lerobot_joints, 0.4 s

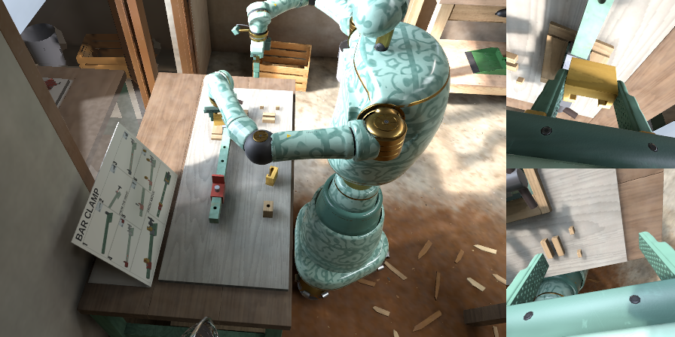R joints 86 64 -78 117 -132 117 15, 418 -296 199, 0 0 -100, -1 -100 0, 110. L joints 90 12 -89 77 -115 85 -41, 528 -34 167, 6 -30 -95, 99 16 1, 54. Torso joints 355. Base. Camera 339 975 1171, 5 -62 -79, -100 -8 0
{"right_j1.pos": 86.4, "right_j2.pos": 63.5, "right_j3.pos": -77.9, "right_j4.pos": 117.2, "right_j5.pos": -131.5, "right_j6.pos": 116.5, "right_j7.pos": 14.6, "right_grip.pos": 100, "left_j1.pos": 90.3, "left_j2.pos": 11.9, "left_j3.pos": -88.7, "left_j4.pos": 77.0, "left_j5.pos": -115.5, "left_j6.pos": 84.8, "left_j7.pos": -41.2, "left_grip.pos": 49, "t1.pos": 355.5, "forward.pos": 0.0, "left.pos": 0.0, "turn_left.pos": 0.0}

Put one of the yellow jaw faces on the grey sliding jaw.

{"right_j1.pos": 86.4, "right_j2.pos": 63.5, "right_j3.pos": -77.9, "right_j4.pos": 117.2, "right_j5.pos": -131.5, "right_j6.pos": 116.5, "right_j7.pos": 14.6, "right_grip.pos": 100, "left_j1.pos": 90.2, "left_j2.pos": -0.1, "left_j3.pos": -89.5, "left_j4.pos": 66.1, "left_j5.pos": -113.1, "left_j6.pos": 84.4, "left_j7.pos": -49.1, "left_grip.pos": 40, "t1.pos": 355.5, "forward.pos": 0.0, "left.pos": 0.2, "turn_left.pos": 0.0}
